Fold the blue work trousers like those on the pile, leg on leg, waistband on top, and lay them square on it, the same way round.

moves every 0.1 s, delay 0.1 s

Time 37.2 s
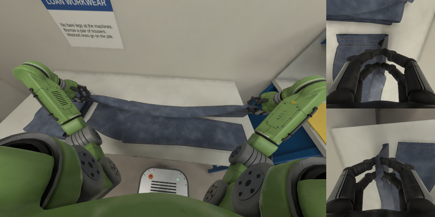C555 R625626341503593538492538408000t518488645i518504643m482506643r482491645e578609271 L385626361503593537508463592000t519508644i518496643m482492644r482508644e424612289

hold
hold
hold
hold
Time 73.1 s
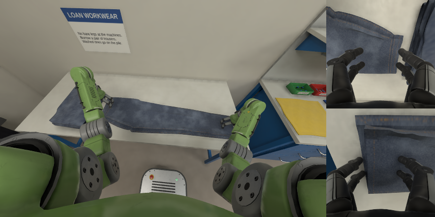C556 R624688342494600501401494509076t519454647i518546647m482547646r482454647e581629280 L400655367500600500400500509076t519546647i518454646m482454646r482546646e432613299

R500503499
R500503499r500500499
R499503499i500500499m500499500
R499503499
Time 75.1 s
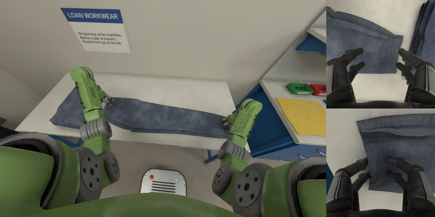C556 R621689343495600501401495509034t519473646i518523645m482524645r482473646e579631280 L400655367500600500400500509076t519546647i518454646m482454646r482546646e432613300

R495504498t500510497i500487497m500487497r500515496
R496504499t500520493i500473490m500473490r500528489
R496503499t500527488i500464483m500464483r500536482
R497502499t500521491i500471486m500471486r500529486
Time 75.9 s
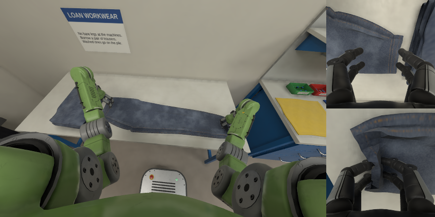C556 R618689343495600501401495509002t518488643i518506641m482509642r482489642e577631279 L400655367500600500400500509076t519546647i518454646m482454646r482546646e432613300

R496503499m500474486
R496504499t500519491i500476487r500528485
R495503498m500473485
hold
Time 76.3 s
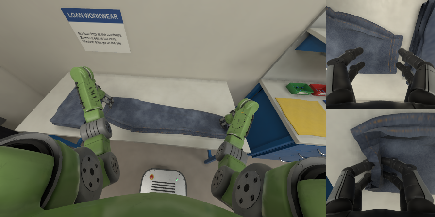C555 R617689344495600501401495509002t518488644i518506642m482509643r482489643e577632279 L400655367500600500400500509076t519546647i518454646m482454646r482546646e432613300

R497504498t500520490i500475486r500529485
hold
Rr500529484
R498503498
Rm500472484
Ri500475485r500529484
hold
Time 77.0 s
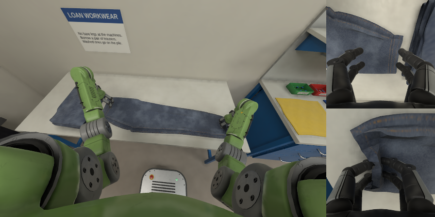C556 R616689343495600501401495509002t518488644i518506642m482509643r482489644e576632279 L400655367500600500400500509076t519546647i518454646m482454646r482546646e432613300

hold
R497499498499500500500
R496494499499500499500
R494487499
R493480500500499498500r500529483
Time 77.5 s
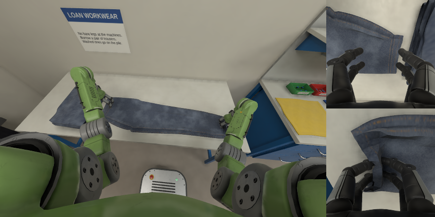C556 R614687343496600501400496509002t518488644i518506642m482509644r482490644e575632278 L400655367500600500400500509076t519546647i518454646m482454646r482546646e432612299

R491477500499499498500
R490478500499500498500m500471483
R490479500499500498500t500521489
R490480500
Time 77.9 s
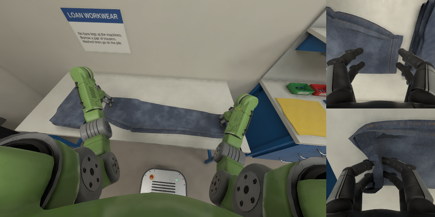C556 R611679343499600500400499509002t518488644i518506642m482509644r482490644e573630278 L400655367500600500400500509076t519546647i518454646m482454646r482546646e432612299

R489480500
R488480500i500474485
R488481500
R487482501r500529483
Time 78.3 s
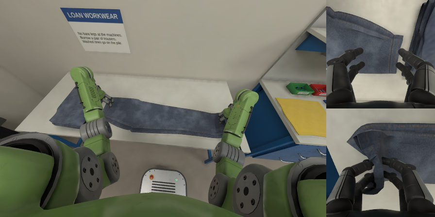C556 R606670344500600500400500508002t518488644i518506642m482509644r482490644e571628278 L400655367500600500400500509076t519546647i518454646m482454646r482546646e432612299

R486482501
R485482500e495488501
R485482500
R484483500
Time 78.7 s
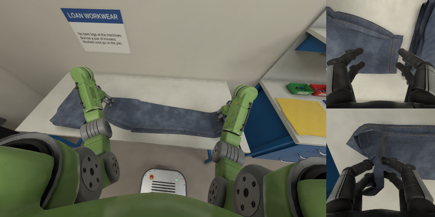C556 R600664344500600500400500508002t518488644i518506643m482509644r482490644e569625278 L400656367500600500400500509076t519546647i518454646m482454646r482546646e432613299

R483484501
R483484501
R486487500
R489491500
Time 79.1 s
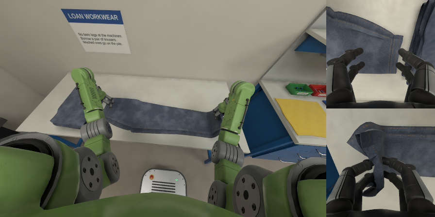C556 R593658345500600500400500508002t518488644i518506643m482509644r482490644e567621277 L400657367500600500400500509076t519546647i518454646m482454646r482546646e432613299

R494495500
R498498499
hold
hold
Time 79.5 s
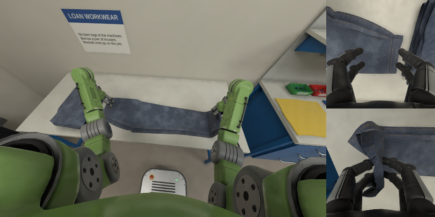C556 R591656345500600499400500508002t518488644i518506643m482509644r482490644e566620277 L400657367500600500400500509076t519546647i518454646m482454646r482546646e432613299

hold
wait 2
R494496499500500499500
R487493500500500497500e493493498 Le500501501
R479490501500500496500
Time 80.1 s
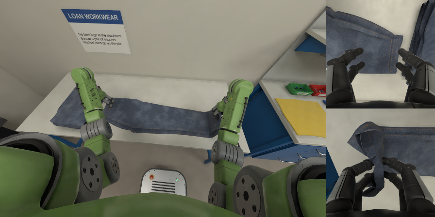C556 R591656345500600499400500508002t518488644i518506643m482509644r482490644e565620277 L400657367500600500400500509076t519546647i518454646m482454646r482546646e432613299

R474487502500500495500
R471488502499500495500
R471489502499500495500
R471491502500500495500
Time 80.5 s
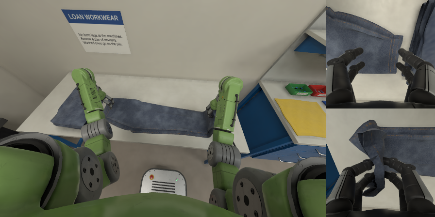C556 R581652346507600499401507508002t518488645i518506643m482508644r482490644e560617276 L400658367500600500400500509076t519546647i518454646m482454646r482546646e432614299

R471492501500500495500
R471494501500500495500
R471495502499500495500
R471497502499500495500
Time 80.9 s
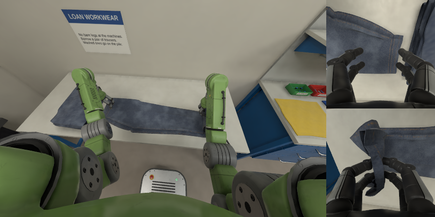C556 R569649347515599499401515509002t518488645i518506642m482508644r482490644e555615276 L400658367500600500400500509076t519546647i518454646m482454646r482546646e432614299

R472498502500500495500
R471500501500499495500
R471501501500499496500
R471503501500500496500r500530483
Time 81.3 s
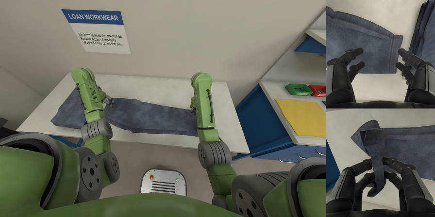C556 R557649348522597498403523508002t518488645i518505642m482508644r482490644e550614277 L400658367500600500400500509076t519546647i518454646m482454646r482546646e432614299

R471505501500500496500
R470506502500500496500
R471507502500500496500
R471508501500500496500t500522489
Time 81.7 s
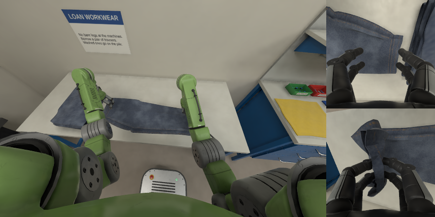C556 R545651349529596498405529508001t518488645i518505642m482508644r482490644e544614279 L400658367500600500400500509076t519546647i518454646m482454646r482546646e432614299

R472510501500500496500
R473510501500500496500
R473510501500500497500
R474510501500500498500t500522488i500474484m500471482
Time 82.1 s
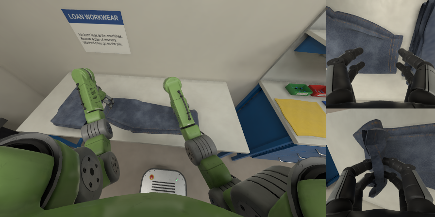C556 R533655350535594497407535508001t518488645i518505642m482508644r482490644e538615282 L400658367500600500400500509076t519546647i518454646m482454646r482546646e432614299

R475512501500500499500
R476513501
R477515501m500471483
R478517501
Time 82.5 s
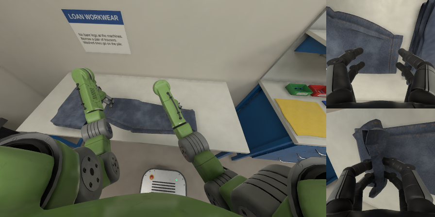C556 R521661351538593496408538508001t519488645i518505642m482508644r482490644e531618286 L400658367500600500400500509076t519546647i518454646m482454646r482546646e432614299

R478519500
R479519500
R479520500
R480520501501500502500
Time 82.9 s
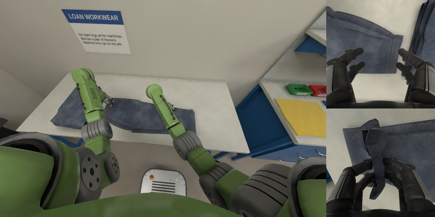C556 R512668352537593496408538508001t519488645i518505642m482508644r482490644e528621288 L400658367500600500400500509076t519546647i518454646m482454646r482546646e432614299

R480520501501500504500
R482521500501500507500
R484521500501500508500
R487517500501500507500
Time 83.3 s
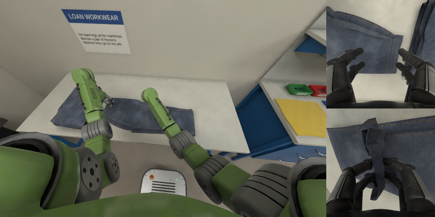C556 R504678353533594497406534508001t519488645i518505642m482508644r482490644e524625289 L400658367500600500400500509076t519546647i518454646m482454646r482546646e433614299

R491512500501499506500r500531482
R495507499
R499502499501500502500m500470482
hold
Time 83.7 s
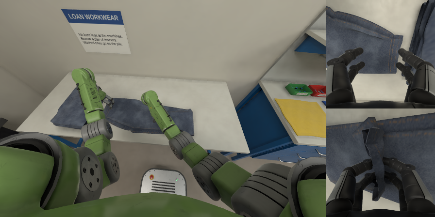C556 R499684353526596497404526508001t518488645i518505643m482509644r482490644e524628289 L400658367500600500400500509076t519546647i518454646m482454646r482546646e433614299

hold
hold
hold
R502499498
Re499484501
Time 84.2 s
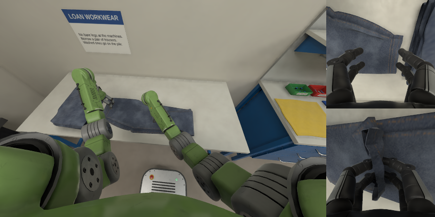C556 R499684353526597498404526508001t518488645i518505643m482509644r482490644e525628289 L400658367500600500400500509076t519546647i518454646m482454646r482546646e433614299

Re499483502
Re498483502
Re498483502
Re498483502
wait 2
R493499500500500504500
R487500501501500509500
R486500501501500512500
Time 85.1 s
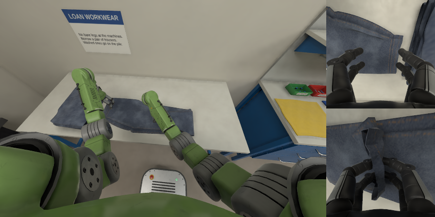C556 R498684353524597498403524508001t518488645i518505643m482509644r482490644e525628289 L400658367500600500400500509076t519546647i518454646m482454646r482546646e433614299

R490501499501500512500i500474484m500470482r500530482
R496499499501500510500t500517492i500481490m500477488r500523488
R500499499501500509500t500504498i500498499m500495497r500506497
R501499499501500508500t500492502i500514504m500510502r500490502
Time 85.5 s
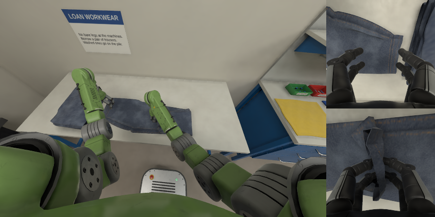C556 R493684354509600499401509508002t518488645i518506643m482509645r482491644e527630288 L400658367500600500400500509076t519546647i518454646m482454646r482546646e433614299

R502499499501500508500t500495501i500512503m500508501r500492502
R502500499501500508500t500488502i500517503m500514502r500485503
R502499499501500507500t500497500i500506501m500506501r500494501
R503500499501500507500t500493500i500507500m500508500r500493500
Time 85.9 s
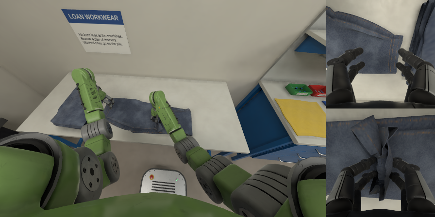C556 R493684354496600500400496508025t519479647i518520647m482520647r482480647e532634285 L400658367500600500400500509076t519546647i518454646m482454646r482546646e433614299

R503499499501500507500t500498500i500502500m500502500r500498500
R503500498500500508500t500493500i500507500m500507500r500493500
R502499498500500507500t500489500i500511500m500511500r500489500
R502499499t500485500i500516500m500516500r500484500
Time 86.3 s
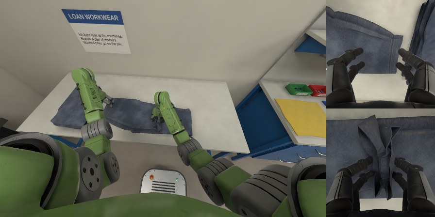C556 R494684354487599501401487508033t518475647i518524647m482524647r482476647e534635284 L400658367500600500400500509076t519546647i518454646m482454646r482546646e433614299

R501499500501500502500t500487500i500513500m500513500r500487500
R501500499
Rt500497500
hold
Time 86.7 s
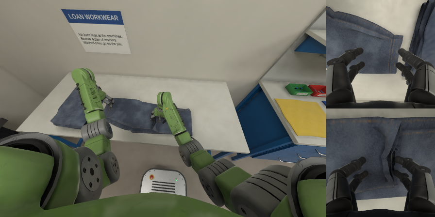C556 R494684354483599502402483508064t519460647i518539647m482540647r482461647e536636283 L400658367500600500400500509076t519546647i518454646m482454646r482546646e432614299

hold
hold
hold
R490499500 L501499499
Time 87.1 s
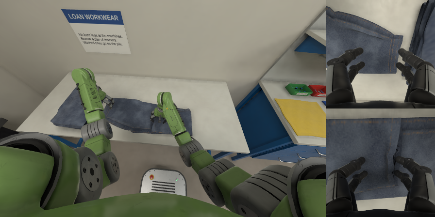C556 R494684354483599502402483508065t519459647i518540647m482541647r482460647e536636283 L400658367500600500400500509076t519546647i518454646m482454646r482546646e432614299

R479499501
R472499501 L500499500
R470496501500500500500 L499499500
R476484500 L498499501
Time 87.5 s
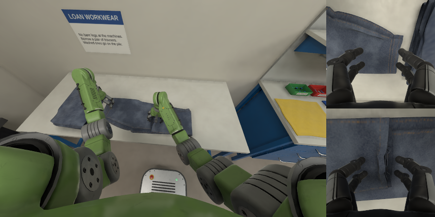C556 R486684354483599501402483508065t519459647i518540647m482541647r482460647e532634285 L400658367500600500400500509076t519546647i518454646m482454646r482546646e432614299

R486470498t500497500i500503500m500503500r500497500 L498500502
R499464496500497499500t500496500i500505500m500505500r500495500 L499500502
R510465495500494496500t500498500i500503500m500503500r500497500 L499501502
R523467495500493494500t500494500i500507500m500507500r500493500 L498501503
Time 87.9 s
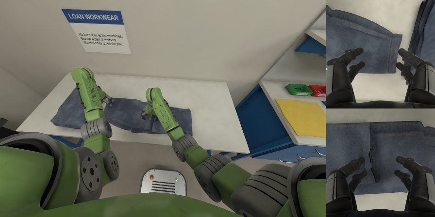C556 R480675354484599501402484507070t519457647i518543647m482543647r482458647e528631287 L399658368500600500400500508076t519546647i518454646m482454646r482546646e432614300

R531470494500492494500t500497500i500503500m500503500r500497500 L498502503
R536475494500492494500t500492500i500507500m500507500r500492500 L497502503
R538481493500492494500t500498500i500502500m500502500r500497500 L498502503
R537489493499492496500t500493500i500507500m500507500r500493500 L498502503
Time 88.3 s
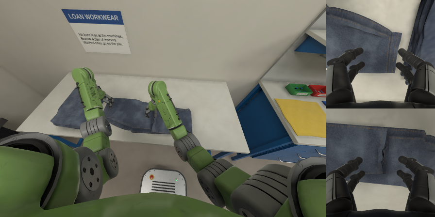C556 R491662352491600501400491496080t519452647i518548647m482548647r482452647e530628287 L398659370500600500400500509076t519546647i518454646m482454646r482546646e431614302

R535494493499492497500t500498500i500502500m500502500r500498500 L498502503
R535496493499492498500t500494500i500507500m500507500r500494500 L497503503
R535496493500491499500t500499500i500502500m500502500r500499500 L498502503
R535497493500491499500t500495500i500506500m500505500r500495500 L498502504500500499500
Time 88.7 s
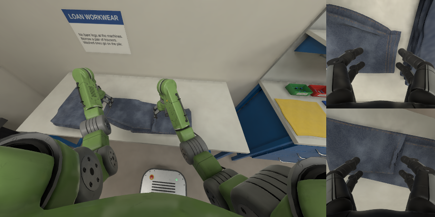C556 R505659349495600500401495485090t519447647i518553647m482553647r482447647e536625283 L396661372500600500400500509076t519546647i518454646m482454646r482546646e430614304

R535497493500492499500t500499500i500502500m500501500r500498500 L498502503
R536497493499492499500t500496500i500505500m500505500r500495500 L498502503
R536497494500491499500i500502499m500502499r500498499 L498502503
R536497494500491499500t500496499i500504499m500504499r500496499 L498502504
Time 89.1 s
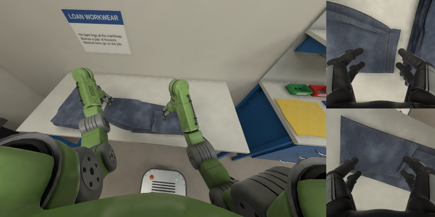C556 R520658347496600500404496473098t519443647i518557647m482557647r482443647e543624278 L395662374501600499400501509076t519546647i518454646m482454646r482546646e428613306

R536497493500492499500t500498500i500502500 L498502503
R537498493500492499500t500497500i500503500m500504500r500496500 L497502503501500500500
R537498493500492499500t500499500i500501500m500501500r500499500 L498503503
R538498493500492499500t500497500i500503500m500503500r500497500 L498502503
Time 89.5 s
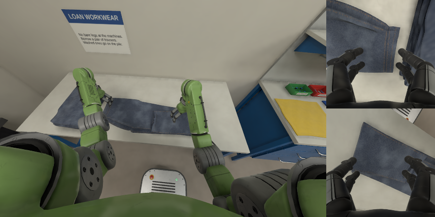C556 R536657345496600500409497459107t519439647i518561647m482561646r482439646e550622273 L394664376501600500400501508076t519546647i518454646m482454646r482546646e427612308

R538498493500492499500t500498500i500502500r500499500 L498502504500500500500
R539498493500492499500t500497500i500503500m500504500r500497500 L497502504
R539498493500492498500t500499500m500502500 L497502504
R540498493500492498500t500497500i500503500m500503500r500497500 L498503503
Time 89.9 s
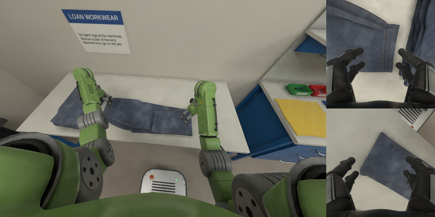C556 R550656343497600500413497450111t519436647i518563647m482563646r482437646e553620270 L392665378502600499400502508076t519546647i518454646m482454646r482546646e426611309

R539498493500492499500t500499500i500502500m500501500 L498503503501500499500
R541499493500491499500t500497500i500503500m500503500r500497500 L498502503
R541499493500491499500t500499500e509484496 L498502503e498500502
R542499493500492499500t500497500i500503500m500503500r500497500 L498503503
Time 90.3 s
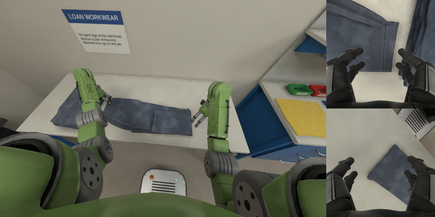C556 R566656340498600500420498440117t519434647i518567647m482566646r482434646e557618268 L391667380503600500400503508076t519546647i518454646m482454646r482546646e425610311

R542499493500492499500i500501500m500501500r500499500 L497502504500500500500
R542499493501492499500t500497500i500502500m500502500r500497500 L497503504
R543498493501492499500r500499500 L498502504
R544499492500492499500t500498500i500503500m500503500r500497500 L498503503
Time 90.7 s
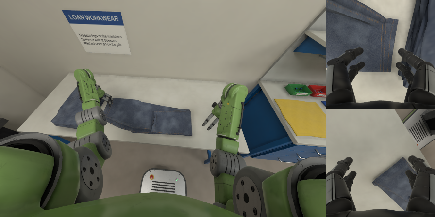C556 R584656338498600500428499431123t519430646i518569647m482569646r482431646e561614267 L390669382503600500400503508076t519546647i518454646m482454646r482546646e423609313

R545499492500492499500i500502500r500499500 L498502504
R545499493500492498500t500498500i500503500m500503500r500497500 L498503504
R544499493500492498500i500501500m500501500r500499500 L497503503
R536500494500493499500t500498500i500502500m500502500r500498500 L498502502500500499500
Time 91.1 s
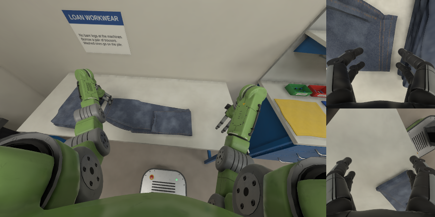C556 R602656335499600500436499423126t519428646i518572646m482572646r482428646e567612269 L389671384503600500400503508076t519546647i518454646m482454646r482546646e422607315

R527499495501495499500i500501500 L499501502
R514499496
R505500498 L500499499
hold
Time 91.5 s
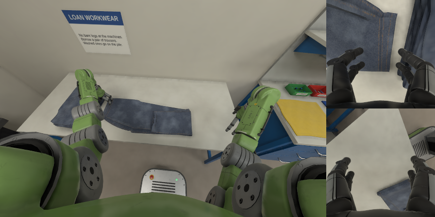C556 R613656333500600500443500418126t519426646i518574646m482575646r482426646e571611271 L388672385504600499400504508076t519546647i518454646m482454646r482546646e421605316

R500499499500500500500
hold
hold
hold
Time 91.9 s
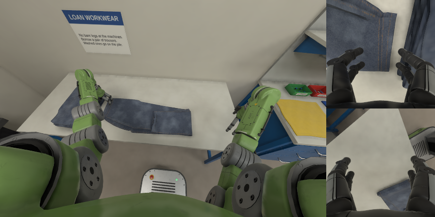C556 R614656333500600500443500418126t519426646i518574646m482575646r482426646e571611271 L388672385504600499400504508076t519546647i518454646m482454646r482546646e421605316

hold
R500500499
R499500499
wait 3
R501502499e501504502 L501501498e500503501
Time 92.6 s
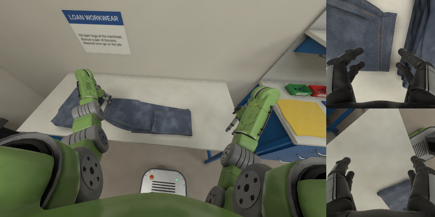C556 R613656333500600500443500418126t519426646i518574646m482575646r482426646e571611271 L388672385504600499400504508076t519546647i518454646m482454646r482546646e421605316

R501509499e501511502 L501508498e500509501
R500517499e500517501 L501516498e501514500
R500521499e500519501 L501520499e500515501
R500519499e500518501 L501518499e500515501
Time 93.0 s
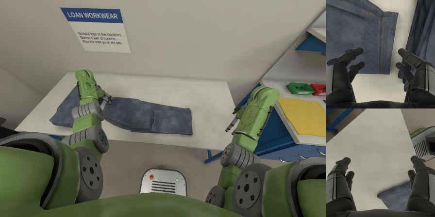C556 R613657334500600500443500418126t519426646i518574646m482575646r482426646e571611271 L388673385504600499400504508076t519546647i518454646m482454646r482546646e421605316

R500515499e500516501 L501514499e500515501
Re501511502 L500506499e500512501
Le500506501
R501499499
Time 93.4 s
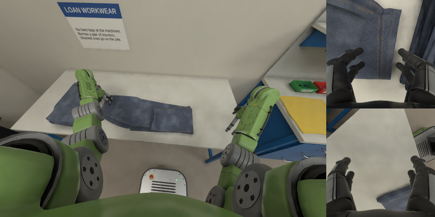C556 R613656333500600500442500418126t519426646i518574646m482575646r482426646e571611271 L388672385504600499400504508076t519546647i518454646m482454646r482546646e421605316

hold
hold
L500502498
L500504498
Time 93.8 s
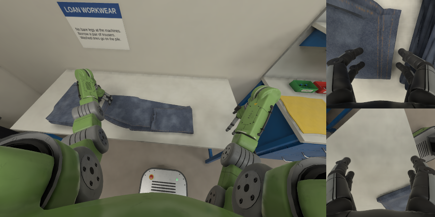C556 R613656334500600500442500418126t519426646i518574646m482575646r482426646e571611271 L388672385504600499400504508076t519546647i518454646m482454646r482546646e421605316

L499507498
L499509498
L499511498501500499500
L499510498
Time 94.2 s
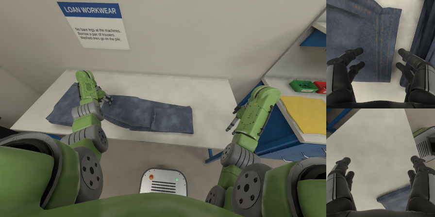C556 R613656334500600500443500418126t519426646i518574646m482575646r482426646e571611271 L387675385504600499400504508076t519546647i518454646m482454646r482546646e421606316

L499508498
L499505498
L500503498
L500500499500500500500
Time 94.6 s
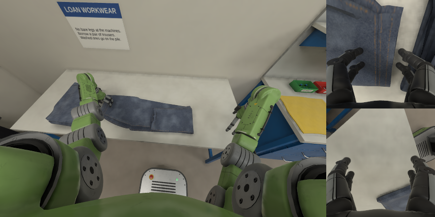C556 R613656334500600500443500418126t519426646i518574646m482575646r482426646e571611271 L387679384505600500400505508076t519546647i518454646m482454646r482546646e420606316

L501499499
hold
hold
L500500499
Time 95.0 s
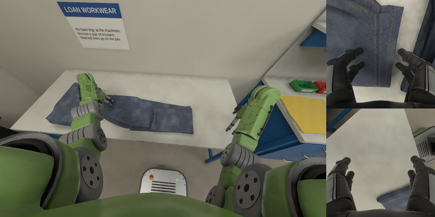C556 R613656334500600500443500418126t519426646i518574646m482575646r482426646e571611271 L387679384505600500400505508076t519546647i518454646m482454646r482546646e420606317

L500503499
L501504498
L501504498
L501503498
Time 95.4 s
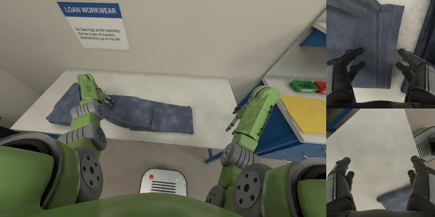C556 R613656334500600500443500418126t519426646i518574646m482575646r482426646e571611271 L387680384505600500400505508076t519546647i518454646m482454646r482546646e420606317

L501502499
L501503499
L501503499
L501504498m500500501
